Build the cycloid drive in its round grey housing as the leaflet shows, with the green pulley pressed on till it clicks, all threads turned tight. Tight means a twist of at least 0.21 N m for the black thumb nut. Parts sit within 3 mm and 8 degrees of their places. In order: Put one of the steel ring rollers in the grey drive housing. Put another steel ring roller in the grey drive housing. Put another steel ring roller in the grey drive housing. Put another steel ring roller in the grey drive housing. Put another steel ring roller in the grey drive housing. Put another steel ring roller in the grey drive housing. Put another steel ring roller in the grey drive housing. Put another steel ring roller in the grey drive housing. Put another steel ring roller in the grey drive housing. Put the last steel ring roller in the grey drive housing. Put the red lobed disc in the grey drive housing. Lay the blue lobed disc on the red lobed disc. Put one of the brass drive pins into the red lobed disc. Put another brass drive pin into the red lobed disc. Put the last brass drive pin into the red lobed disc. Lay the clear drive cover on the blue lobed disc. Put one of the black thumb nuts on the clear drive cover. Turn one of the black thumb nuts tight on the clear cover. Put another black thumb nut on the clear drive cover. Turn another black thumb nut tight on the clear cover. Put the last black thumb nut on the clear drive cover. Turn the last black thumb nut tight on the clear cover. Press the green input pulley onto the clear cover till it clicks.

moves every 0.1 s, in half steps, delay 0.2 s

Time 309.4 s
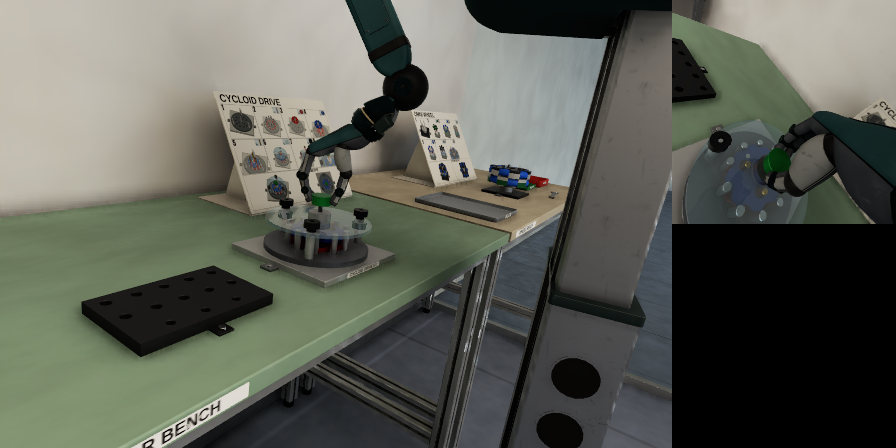C516 R497549455497600498405497531029t515523624i524567626m507567625e489418462

hold
hold
R502510498t503523493i498487496m499489497
R502516498t504530490i498484495m499486495
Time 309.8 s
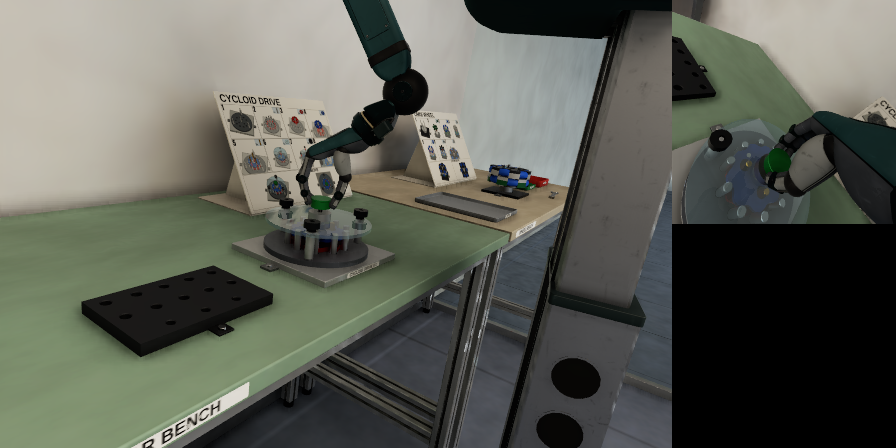C516 R497550455496600498405497530029t515523624i524567626m507567625e488420462

R500518498t504530490i498483495m499485495
R500516498
R500518500
R500520500
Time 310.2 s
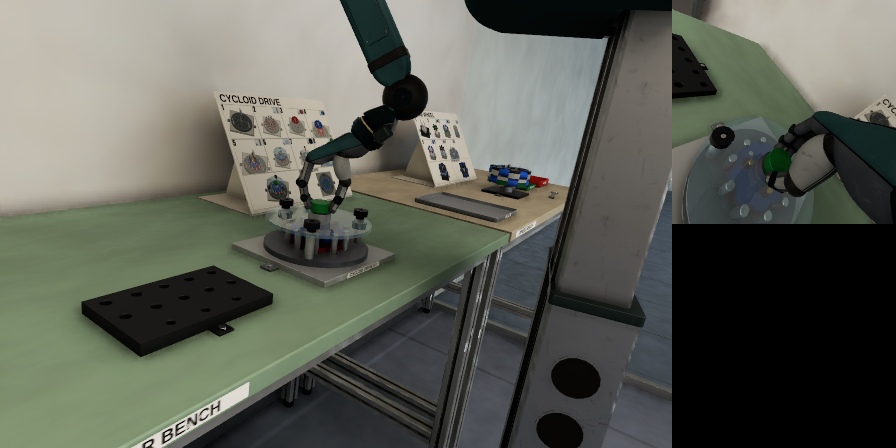C516 R497552455496600498405496530027t515524624i525566625m505567625e488422462

R500518498t503530490
hold
R500510498
R500502498
R500496498
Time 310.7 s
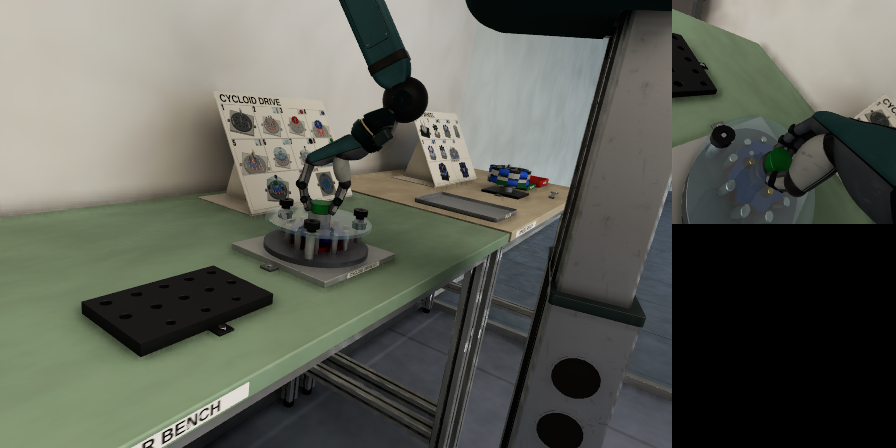C516 R497553455495600498405496530027t515524624i525566625m505566624e488423462

R500490498
hold
R500492498
hold
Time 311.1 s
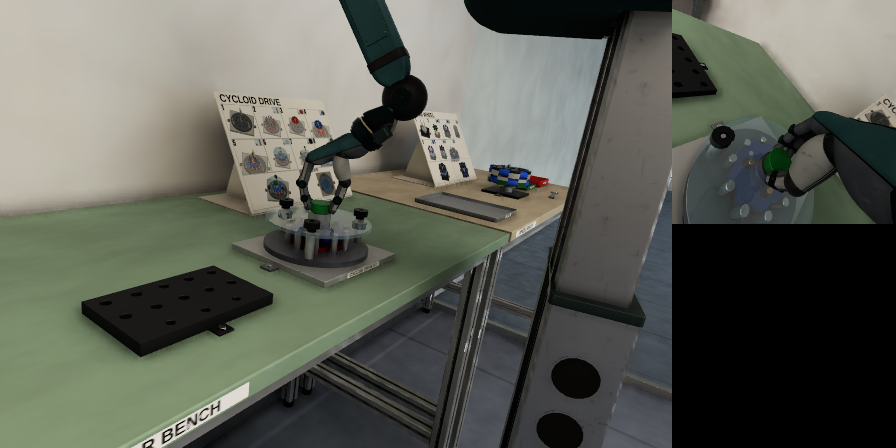C516 R497552455496600498405497530027t515524624i525566626m505566625e488422462

hold
Rt501516496i498492498m500492497
Rt500499500i500499500m500499500
Rt500498500i500502500m500502500
Rt500496500i500504500m500504500
Rt500492499i500511499m500510499
Rt500490500i499514499m501513499
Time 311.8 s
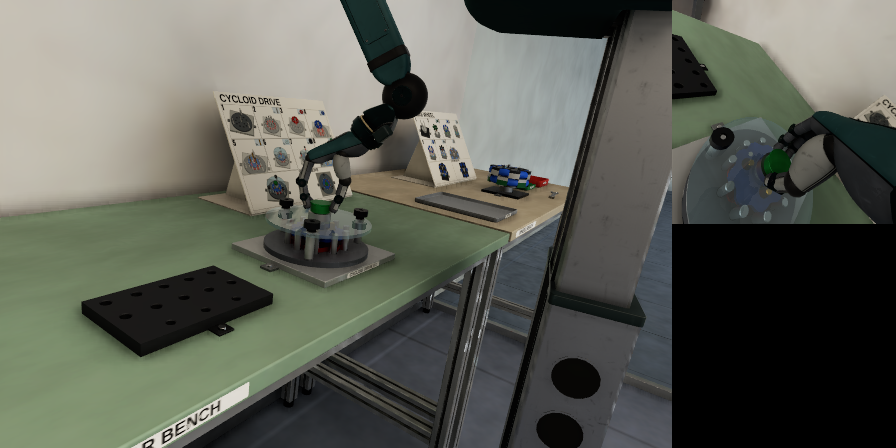C516 R497552455496600498405497530033t515521625i525569626m505569626e488422462

Rt500494500i499509499m501509499
Rt500499500i499502500m501503500
Rm501499500
hold
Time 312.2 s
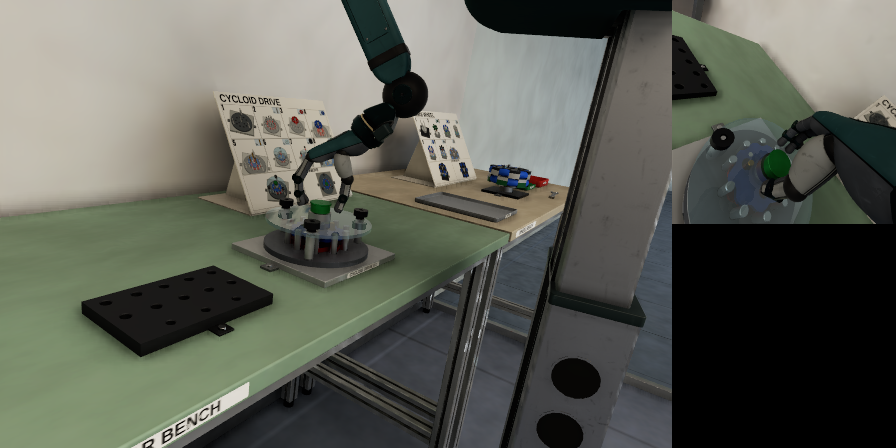C516 R497551455496600498405497530052t515513624i524580625m506581625e488421462

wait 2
R500490500t500495500i500505500m500504500
R500472500
R502448502t500496500
R502420502
R500418500
